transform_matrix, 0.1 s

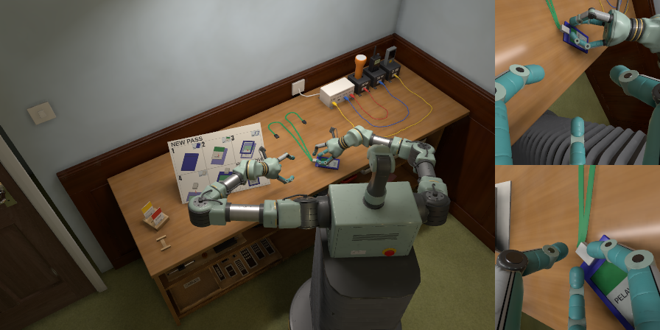R 576 103 40, 17 67 -72, -19 -69 -70, 26, tips 0 -20 146, 19 10 146, -19 10 146. L 402 261 169, 50 -67 -54, 33 -43 84, 81, tips 0 48 147, 42 -24 147, -42 -24 147. Base. Camera -813 340 1569, 66 5 -75, 0 -100 -7
right matrix: 0.967 -0.186 0.174 0.576 -0.255 -0.693 0.675 0.103 -0.005 -0.697 -0.717 0.040; gripper: 0.026; thumb: 0.000 -0.020 0.146; index: 0.019 0.010 0.146; middle: -0.019 0.010 0.146
left matrix: 0.802 0.326 0.501 0.402 0.598 -0.433 -0.674 0.261 -0.002 0.840 -0.542 0.169; gripper: 0.081; thumb: 0.000 0.048 0.147; index: 0.042 -0.024 0.147; middle: -0.042 -0.024 0.147
base: 0.000 0.000 0.000

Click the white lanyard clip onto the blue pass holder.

right matrix: 0.967 -0.186 0.172 0.574 -0.254 -0.693 0.675 0.100 -0.006 -0.697 -0.717 0.041; gripper: 0.027; thumb: 0.000 -0.021 0.146; index: 0.019 0.011 0.146
left matrix: 0.802 0.326 0.501 0.402 0.598 -0.433 -0.675 0.262 -0.003 0.840 -0.542 0.169; gripper: 0.080
